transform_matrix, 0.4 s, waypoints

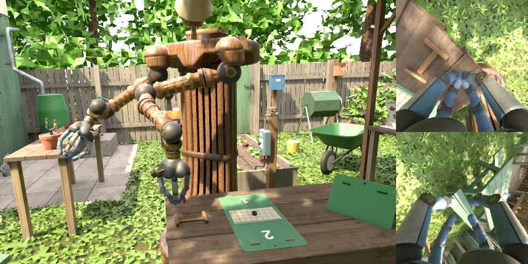R 658 -364 188, 63 -13 -77, 45 -74 50, 50, tips 0 -35 179, 35 0 179, 0 35 179, -35 0 179. L 582 219 54, 0 0 -100, 63 -78 0, 3, tips 0 11 180, 11 -1 181, 0 -12 181, -11 -1 181. Base. Camera 1403 843 552, -83 -51 -21, -52 86 -3
right matrix: 0.633 0.453 0.628 0.658 0.659 -0.740 -0.132 -0.364 0.405 0.497 -0.767 0.188; gripper: 0.050; thumb: 0.000 -0.035 0.179; index: 0.035 0.000 0.179; middle: 0.000 0.035 0.179; ring: -0.035 0.000 0.179
left matrix: 0.778 0.628 0.004 0.582 0.628 -0.778 0.000 0.219 0.003 0.003 -1.000 0.054; gripper: 0.003; thumb: 0.000 0.011 0.180; index: 0.011 -0.001 0.181; middle: 0.000 -0.012 0.181; ring: -0.011 -0.001 0.181
base: 0.000 0.000 0.000

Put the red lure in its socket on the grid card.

right matrix: 0.633 0.453 0.628 0.657 0.659 -0.740 -0.132 -0.364 0.405 0.497 -0.767 0.189; index: 0.034 0.000 0.179
left matrix: 0.777 0.630 0.001 0.511 0.630 -0.777 0.001 0.209 0.001 0.000 -1.000 0.073; gripper: 0.012; thumb: 0.000 0.018 0.178; index: 0.018 -0.002 0.179; middle: -0.001 -0.018 0.179; ring: -0.018 -0.001 0.179
